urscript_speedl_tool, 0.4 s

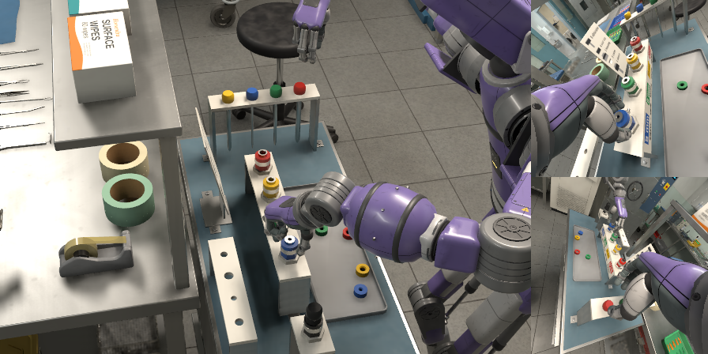R 112 994 1493, -1 100 1, -39 0 -92, 40, tips 15 19 124, 24 74 125, 6 74 126, -10 41 66. L 54 1115 1035, 0 100 0, 68 0 -73, 40, tips 15 -19 124, 24 -74 125, 6 -74 125, -10 -40 66. Base. Camera 1268, 0 68 74, 100 -1 0

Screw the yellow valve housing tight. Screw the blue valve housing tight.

speedl(in_tool([0.000, 0.000, 0.000, 0.00, 0.00, 0.00]), a=5) # right
rq_move(149) # right
set_thumb([0.000, 0.000, 0.000]) # right
set_index([0.000, 0.000, 0.000]) # right
set_middle([0.000, 0.000, 0.000]) # right
set_ring([0.000, 0.000, 0.000]) # right
speedl(in_tool([-0.001, 0.001, -0.001, 0.00, 0.01, 1.88]), a=5) # left
rq_move(150) # left
set_thumb([0.000, 0.000, 0.000]) # left
set_index([0.000, 0.000, 0.000]) # left
set_middle([0.000, 0.000, 0.000]) # left
set_ring([0.000, 0.000, 0.000]) # left
set_base([0.000, 0.000, 0.000])
